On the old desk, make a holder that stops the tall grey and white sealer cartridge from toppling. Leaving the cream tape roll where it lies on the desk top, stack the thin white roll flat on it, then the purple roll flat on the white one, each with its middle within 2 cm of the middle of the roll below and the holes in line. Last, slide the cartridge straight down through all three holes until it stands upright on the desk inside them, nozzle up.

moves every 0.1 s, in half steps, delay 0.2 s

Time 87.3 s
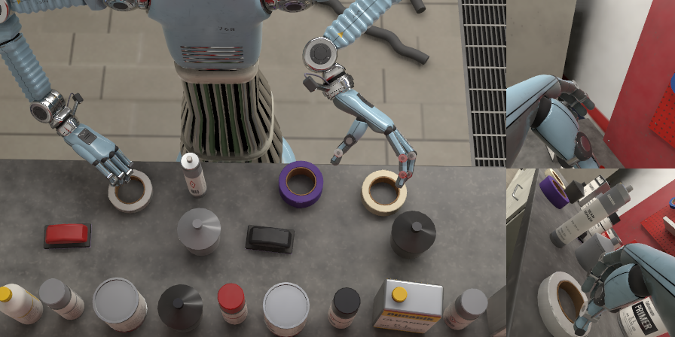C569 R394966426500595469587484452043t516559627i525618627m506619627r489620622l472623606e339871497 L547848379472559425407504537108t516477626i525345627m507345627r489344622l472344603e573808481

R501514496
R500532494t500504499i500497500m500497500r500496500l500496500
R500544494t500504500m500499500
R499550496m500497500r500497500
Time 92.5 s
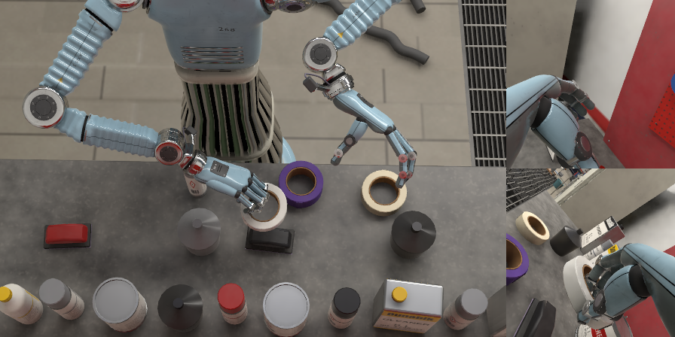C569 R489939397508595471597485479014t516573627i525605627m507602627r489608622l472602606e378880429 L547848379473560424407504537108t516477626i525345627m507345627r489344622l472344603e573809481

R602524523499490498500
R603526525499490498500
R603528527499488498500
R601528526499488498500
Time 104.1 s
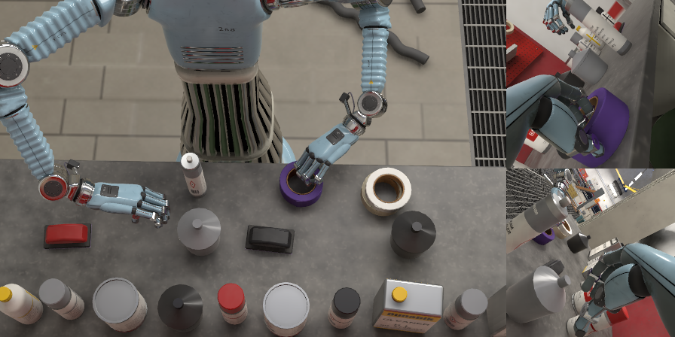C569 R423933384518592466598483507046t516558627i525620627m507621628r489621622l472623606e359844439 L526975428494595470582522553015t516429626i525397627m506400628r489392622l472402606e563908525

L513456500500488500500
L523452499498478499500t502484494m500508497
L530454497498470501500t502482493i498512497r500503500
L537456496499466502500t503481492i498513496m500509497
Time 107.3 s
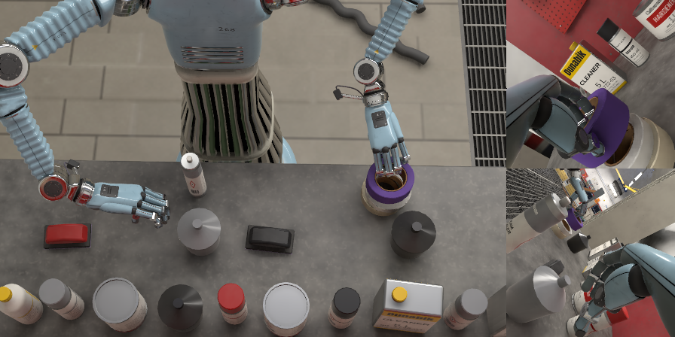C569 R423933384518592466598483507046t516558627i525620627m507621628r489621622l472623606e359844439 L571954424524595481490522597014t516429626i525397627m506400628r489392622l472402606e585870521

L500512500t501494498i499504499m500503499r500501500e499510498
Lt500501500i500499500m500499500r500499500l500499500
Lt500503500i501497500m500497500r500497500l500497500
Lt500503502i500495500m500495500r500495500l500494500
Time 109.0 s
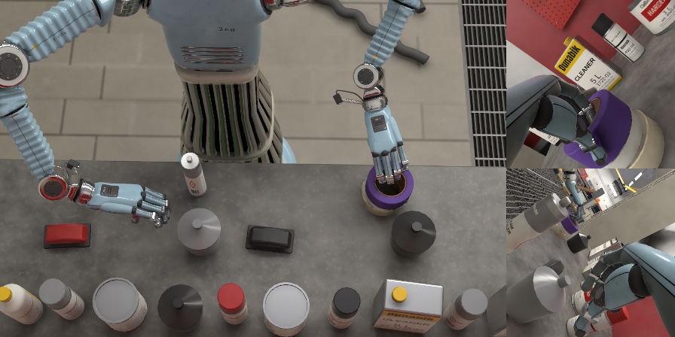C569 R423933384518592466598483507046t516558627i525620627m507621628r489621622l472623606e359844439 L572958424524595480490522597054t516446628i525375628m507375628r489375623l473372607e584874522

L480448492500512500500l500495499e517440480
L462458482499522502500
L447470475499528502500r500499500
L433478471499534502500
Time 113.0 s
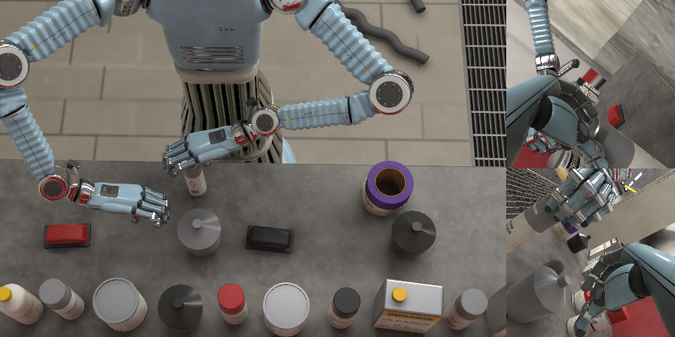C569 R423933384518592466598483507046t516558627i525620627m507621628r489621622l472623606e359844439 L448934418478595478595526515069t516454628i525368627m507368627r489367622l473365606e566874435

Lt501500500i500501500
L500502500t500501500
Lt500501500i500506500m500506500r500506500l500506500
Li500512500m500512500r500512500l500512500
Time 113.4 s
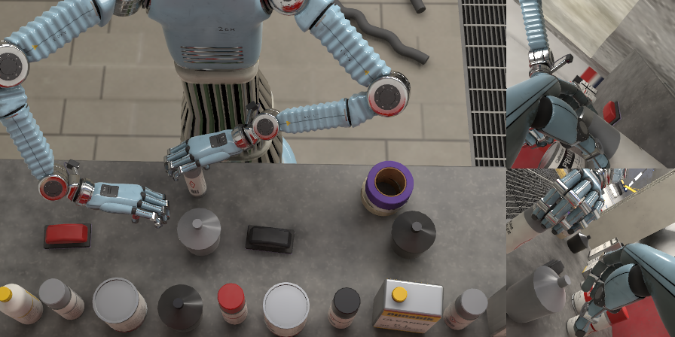C569 R423933384518592466598483507046t516558627i525620627m507621628r489621622l472623606e359844439 L448939418478595478595526515065t516451628i525370627m507370627r489369622l473366606e565880437

Li500512500m500512500r500512500l500512500
Li500499500m500502500r500506500l500505500
Lt500495500i500498500m500496500
Lt500487501i499503500m500498500
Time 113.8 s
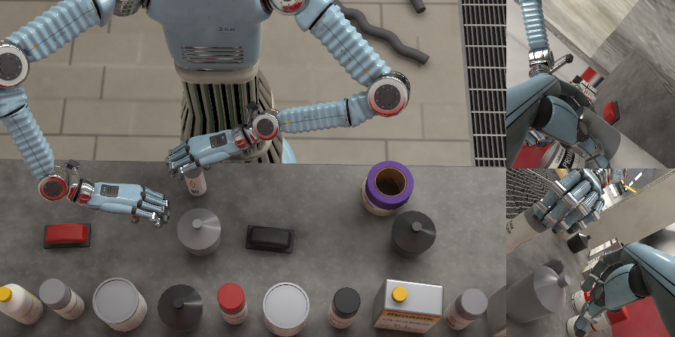C569 R423933384518592466598483507046t516558627i525620627m507621628r489621622l472623606e359844439 L448939418478595478595526515054t516452628i525381627m507381627r489381622l473378606e565879437

Lt500480499i499511499m500503499
Lt501482499i499511499m500505499
Lt501483498i499515498m500508499r500504500l500505500
Lt501484498i499518498m500509500r500505500l500506500
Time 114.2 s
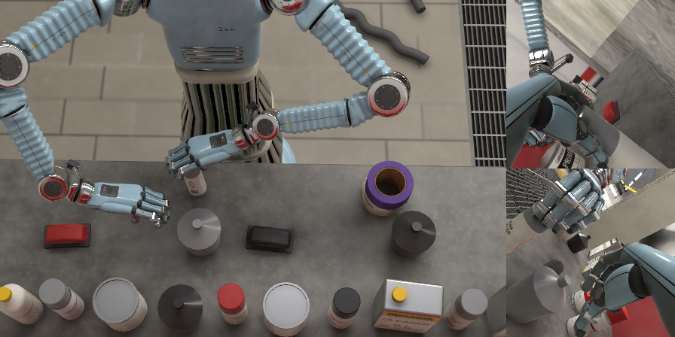C569 R423933384518592466598483507046t516558627i525620627m507621628r489621622l472623606e359844439 L448939418478595478595526515045t516440628i525379627m507379627r489380622l473377606e565880437

Lr500505500
Lt501480496i499522497m499514499r500509500l500509500
Lt501485497i499518498m500512499
Lt501489498i499515499m500510499
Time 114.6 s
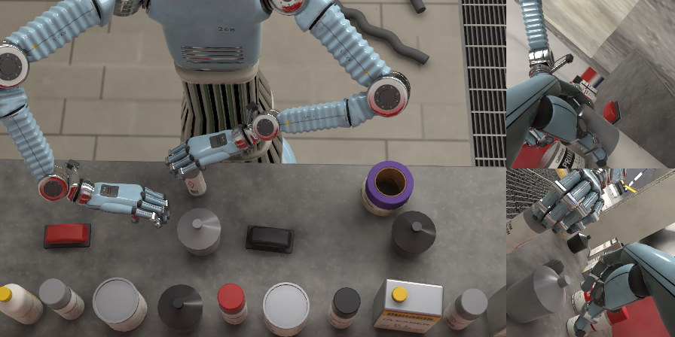C569 R423933383518592466598483507046t516558627i525620627m507621628r489621622l472623606e359844439 L448939418478595478595526515043t516439628i525379628m507381627r489387622l473384606e565880437

Lt501483497i498520497m500512498
Lt501478496i497524496m500513497
L502498501
Lm500514497
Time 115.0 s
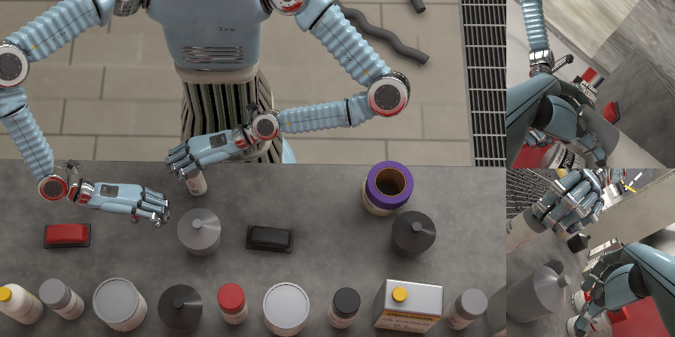C569 R423933383518592466598483507046t516558627i525620627m507621628r489621622l472623606e359844439 L448939418477595478595526515043t516440627i526379628m507381628r489392622l473390606e565880437

hold
hold
L501488502
L504476501
L516470496500498500500
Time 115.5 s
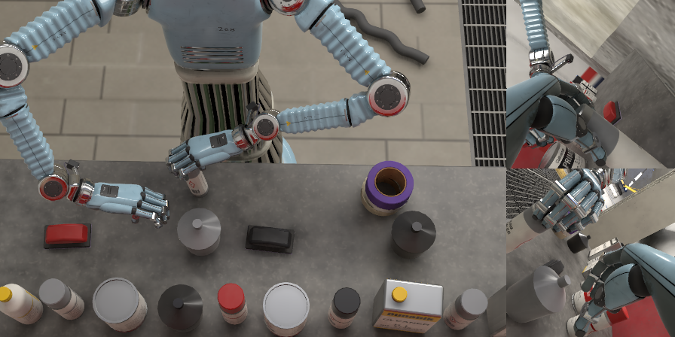C569 R423933383518592466598483507046t516558627i525620627m507621628r489621622l472623606e359844439 L448939418478595478595526515043t516439627i525379628m507381628r489392622l473390606e565880437

L534468491500496500500
L561468485500494500500
L583472481499492502500
L596474481499488502500
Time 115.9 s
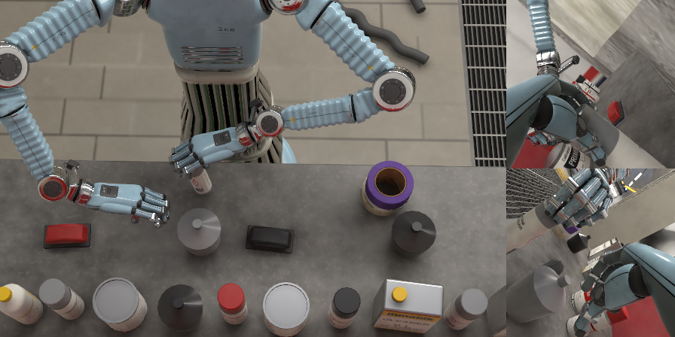C569 R423933383518592466598483507046t516558627i525620627m507621628r489621622l472623606e359844439 L454932417478595477595526517043t516439627i525379628m507381628r489392622l473390606e572871441

L600472480500486500500
L601470483500486500500t502479497
L603468485500486500500
L604468488500484500500
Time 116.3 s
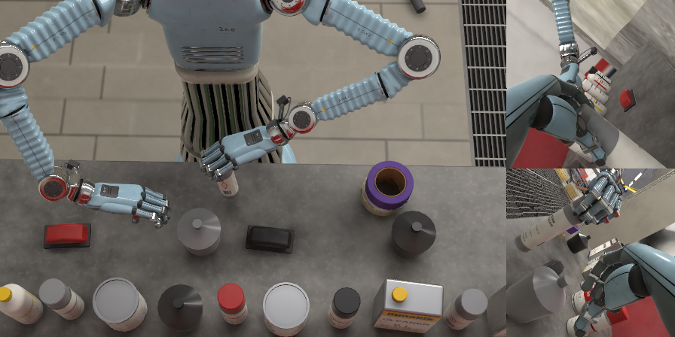C569 R423933383518592466598483507046t516558627i525620627m507621628r489621622l472623606e359844439 L475926412479595475593527526043t516439627i525379628m507381628r489392622l473390606e584860459

L603468490500484500500
L602468493500484500500
L599468497500482500500
L596470500500482500500e487404544
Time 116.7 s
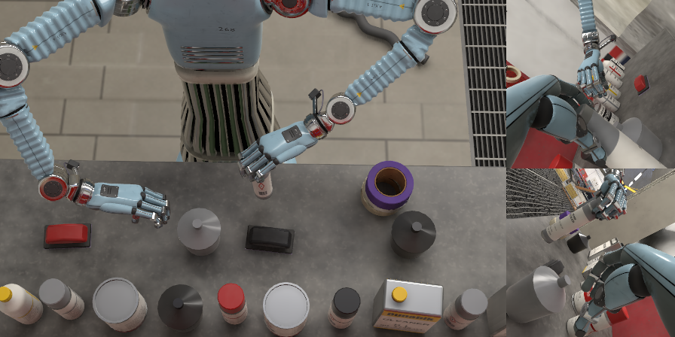C569 R423933384518592466598483507046t516558627i525620627m507621628r489621622l472623606e359844439 L498919409482594472589528536043t516439628i525379628m507381628r489392622l473390606e589848479

L596470500500482500500e470384516
L599466497498480499500e460386507
L605466498498476499500e458404506
L606472503501476498500e461424505
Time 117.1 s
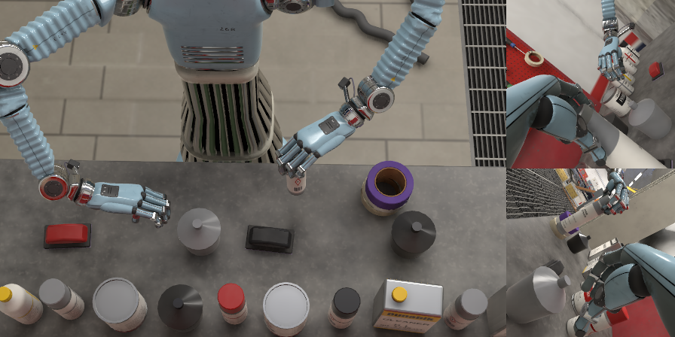C569 R423933384518592466598483507046t516558627i525620627m507621628r489621622l472623606e359844439 L517913410484594471584529546043t516439628i525379628m507381628r489392622l473390606e586831485

L607472505501476498500e465442506
L608478508500474500500e471458506
L608482508500474500500
L608488510500474500500
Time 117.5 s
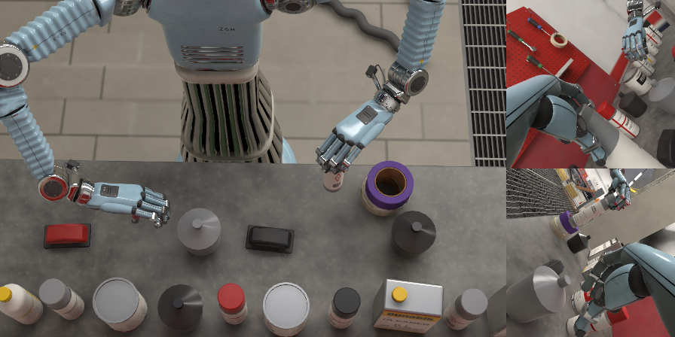C569 R423933384518592466598483507046t516558627i525620627m507621628r489621622l472623606e359844439 L541906410490594467575529560043t516439628i525379628m507381628r489392622l473390606e578814486

L603494512500474500500
L587502510500476500500
L569506508500482500500
L546506506500488500500t503479496m500514496
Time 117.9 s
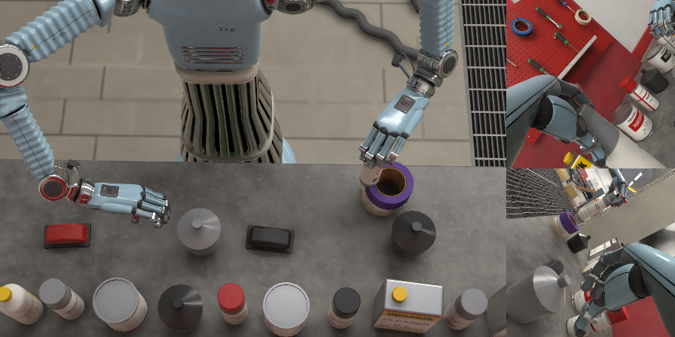C569 R423933383518592466598483507046t516558627i525620627m507621628r489621622l472623606e359844439 L564904412495594465562530573042t516439628i525379628m507381628r489392622l473390606e575810487

L528502504501492498500
L512500502
L504498501500498500500
L499498502
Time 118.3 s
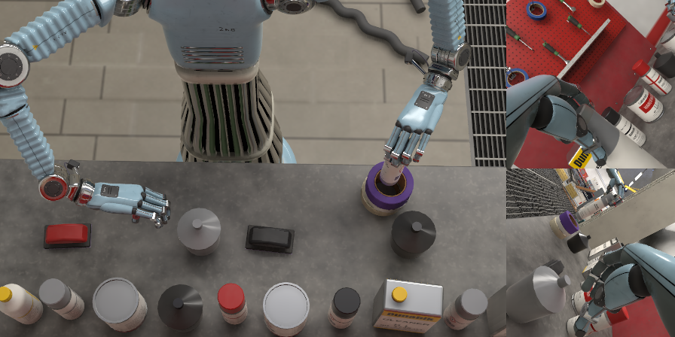C569 R423933383518592466598483507046t516558627i525620627m507621628r489621622l472623606e359844439 L575905413498594465554530578043t517439627i525379628m507381628r489392622l473390606e576812488

hold
hold
hold
hold
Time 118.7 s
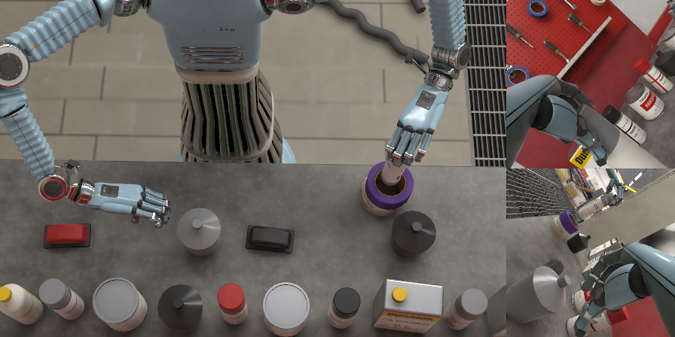C569 R423933383518592466598483507046t516558627i525620627m507621628r489621622l472623606e359844439 L575905413499594465553530579043t517439627i525379628m507381628r489392622l473390606e576812488

L498498501
hold
L498496501
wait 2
L501508502
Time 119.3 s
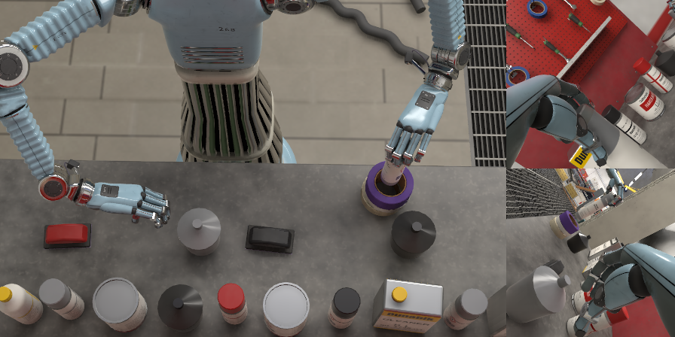C569 R423933383518592466598483507046t516558627i525620627m507621628r489621622l472623606e359844439 L575905413499594465553530579043t517439627i525379628m507381628r489392622l473390606e576812488

L501522502
L501538504498500501500
L501550502
L501560502498500501500
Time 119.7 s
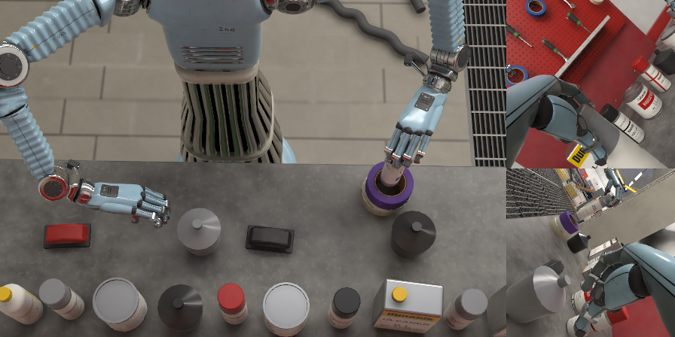C569 R423933383518592466598483507046t516558627i525620627m507621628r489621622l472623606e359844439 L575911414498593464553531579043t517439627i525379628m507381628r489392622l473390606e579816488

L499564502496500501500
L499566502
L498566501
L498558501
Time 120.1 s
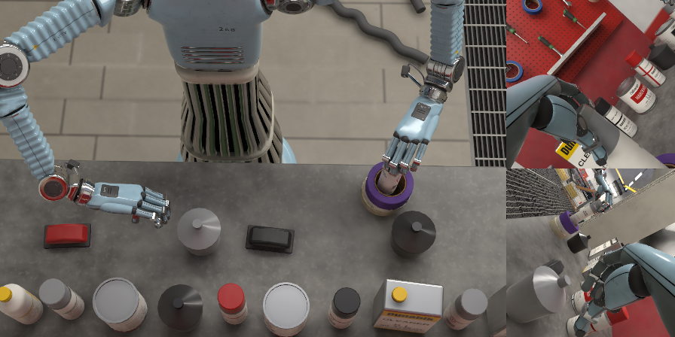C569 R423933383518592466598483507046t516558627i525620627m507621628r489621622l472623606e359844439 L576923414497593462553533578043t517439627i525379628m507381628r489392622l473390606e584826488

L499548502
L499534502
L499522502
hold
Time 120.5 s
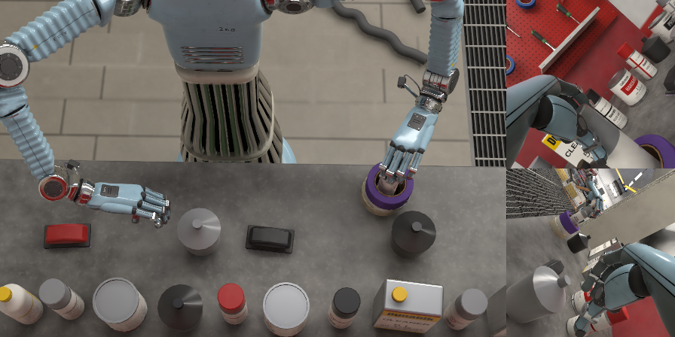C569 R423933383518592466598483507046t516558627i525620627m507621628r489621622l472623606e359844439 L575936414497592462553533578043t517439627i525379628m507381628r489392622l473390606e589839488

L499500502
hold
hold
L498498499t501484498i498519497m500511497
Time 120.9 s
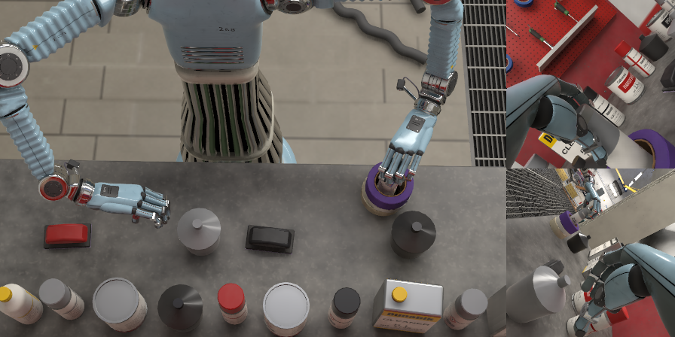C569 R423933383518592466598483507046t516558627i525620627m507621628r489621622l472623606e359844439 L575939414498593462553533578043t517439627i525379628m507381628r489392622l473390606e589843488

Lt500495500i499507500m500504500
Lt500501500i500499500m500499500r500499500l500499500
Lt500503500i500497500m500497500r500496500l500496500
Lt500504500i500495499m500495499r500494500l500494500
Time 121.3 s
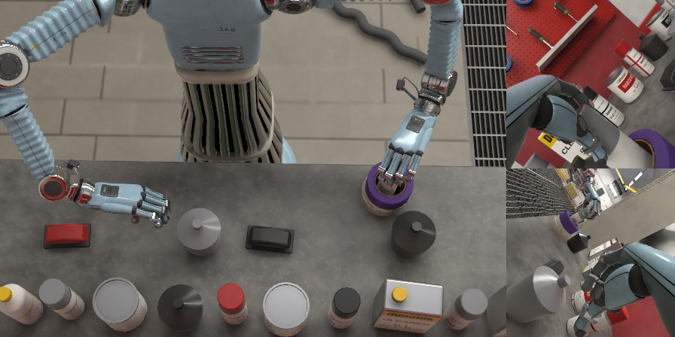C569 R423933384518592466598483507046t516558627i525620627m507621628r489621622l472623606e359844439 L575939414498593462553533578044t517440628i525379628m507380628r489392622l473390606e589843488

Lt500511500i500491499m500491499r500484501l500479500
Lt499512500i499490499m500492499r500484501
Lt499508500i499497499m500496499r500485500
L501498502t499506500i500498500m500495500r500488499l500492499
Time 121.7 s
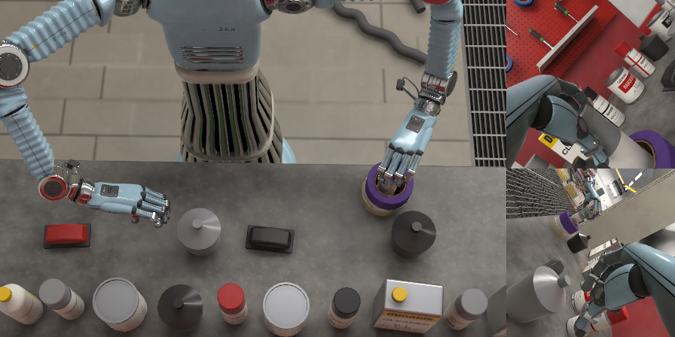C569 R423933384518592466598483507046t516558627i525620627m507621628r489621622l472623606e359844439 L575938414498592462553533578059t517447628i525371628m507373628r489381623l472376607e589842488

L501484502t500512499i500490500m500487500r500484499l500486500
L500468500r500486499l500487500
L498452499i500492500
L499438502r500497500
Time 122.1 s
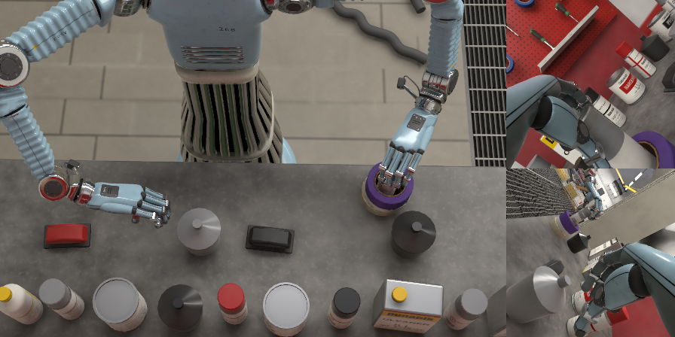C569 R423933384518592466598483507046t516558627i525620627m507621628r489621622l472623606e359844439 L576935414498593462553533578085t516461627i525360628m507360628r489360623l472356606e588839488

L505424504
L514420508
L540436520
L565458532
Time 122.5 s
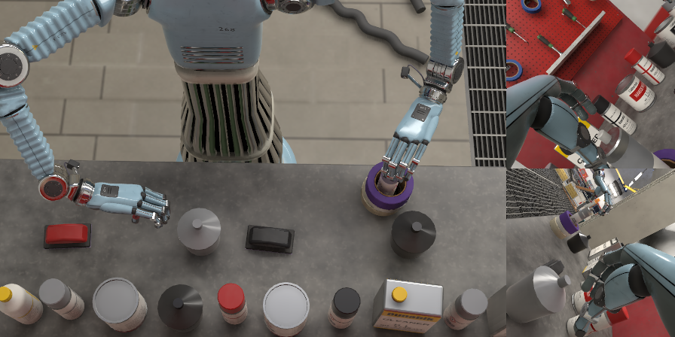C569 R423933384518592466598483507046t516558627i525620627m507621628r489621622l472623606e359844439 L577919415498593462553533578090t516464627i525358628m507357627r489357622l472354606e583824487

L578476538
L578488538
L569494534
L556496528
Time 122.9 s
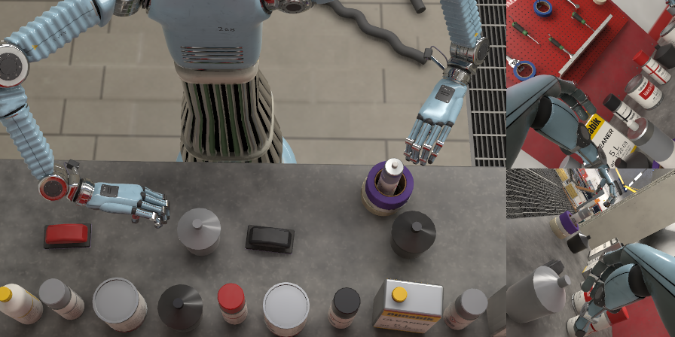C569 R423933384518592466598483507046t516558627i525620627m507621628r489621622l472623606e359844439 L590912421498592462553533578090t516464627i525358628m507357627r489357622l472354606e582821487

L541498523
L529498515
L515498507
L503500503
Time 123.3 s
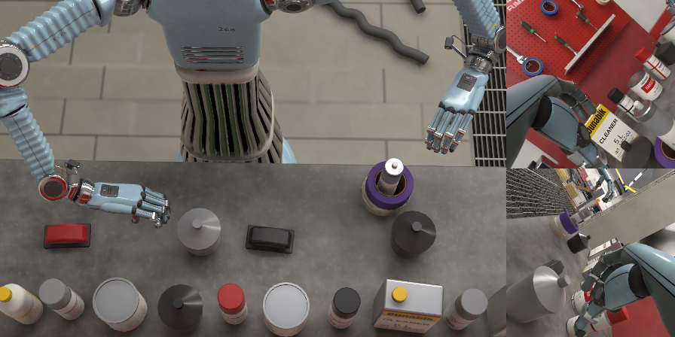C569 R423933384518592466598483507046t516558627i525620627m507621628r489621622l472623606e359844439 L602911427497592462553534578090t516464627i525358628m507357627r489357623l472354606e584825488

hold
hold
hold
hold
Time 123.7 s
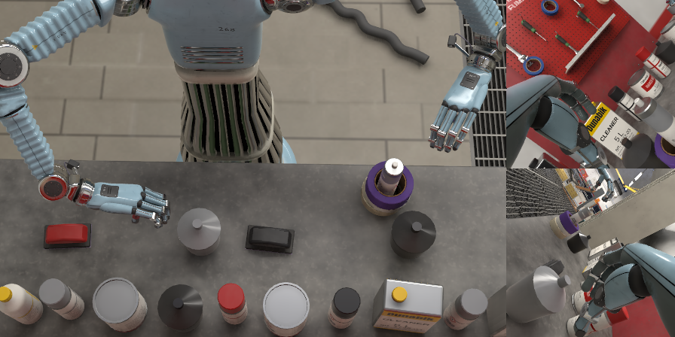C569 R423933384518592466598483507046t516558627i525620627m507621628r489621622l472623606e359844439 L603911428498593462553533578090t516464627i525358628m507357627r489357623l472354606e584825488

hold
hold
hold
hold
